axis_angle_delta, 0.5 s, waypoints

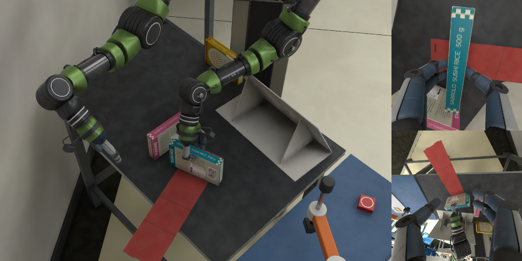R 708 -413 333, -11 27 -96, -63 -77 -15, 60, tips 0 -39 145, 12 38 146, -12 38 147. L 527 -193 118, -2 17 -98, 94 -34 -8, 26, tips 0 21 145, 12 -22 146, -12 -22 146. Base. Camera 1475 -70 1439, -62 -8 -78, -13 99 0

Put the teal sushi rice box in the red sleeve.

right position: 0.0 0.0 0.0; gripper: 6.0; thumb: 0.0 0.0 0.0; index: 0.0 0.0 0.0; middle: 0.0 0.0 0.0
left position: 0.0 0.0 0.6; rotation: 0.88 -0.34 -0.32 0.4; gripper: 3.6; thumb: 0.0 0.5 0.0; index: 0.0 -0.5 0.0; middle: 0.0 -0.5 0.0
base: 0.0 0.0 0.0
